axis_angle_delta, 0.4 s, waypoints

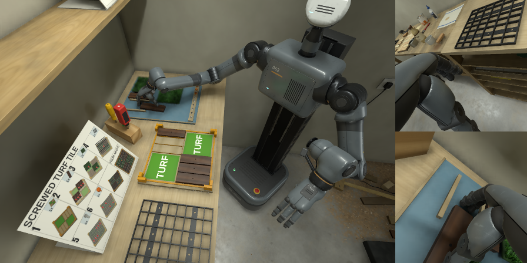R 551 -571 901, -6 7 -100, 62 -78 -9, 96, tips 17 -13 122, 29 106 123, 6 107 125, -13 40 67. L 495 321 1032, 0 0 -100, -100 0 0, 96, tips 17 13 122, 29 -106 123, 6 -107 125, -18 -107 121. Base. Camera 888 309 1726, -40 -49 -77, -77 64 0

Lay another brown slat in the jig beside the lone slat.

right position: 0.7 -8.0 1.7; rotation: -0.02 -0.11 0.99 2.8; thumb: 0.0 0.0 0.0; index: 0.0 -0.1 0.1; ring: 0.0 0.0 0.0
left position: 0.0 0.0 0.0
base: 0.0 0.0 0.0
